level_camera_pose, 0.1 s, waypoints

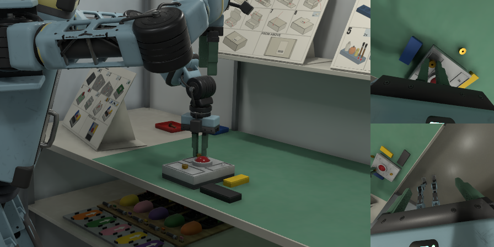R 55 190 1356, 0 100 0, 13 0 -99, 110. L 56 524 1791, 1 100 1, 92 0 -40, 17. Base. Camera 1362, 0 23 97, 100 -2 0
R514547589500600500513500401110 L514631698501600501592500460017 B500500500

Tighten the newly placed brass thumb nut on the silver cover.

R514548589500600500513500401110 L514631698500600501544501410012
